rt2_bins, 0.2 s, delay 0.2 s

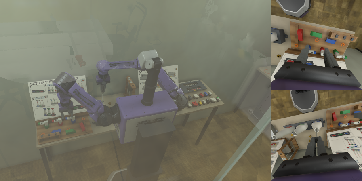R 412 175 344, 0 0 -100, -3 100 0, 11. L 371 443 173, 0 0 -100, -3 100 0, 50. Base. Camera -717 455 1361, 68 -33 -65, -34 -93 12

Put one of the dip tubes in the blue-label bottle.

0 128 128 106 128 128 128 230 128 128 128 128 128 128 119 128 128 128
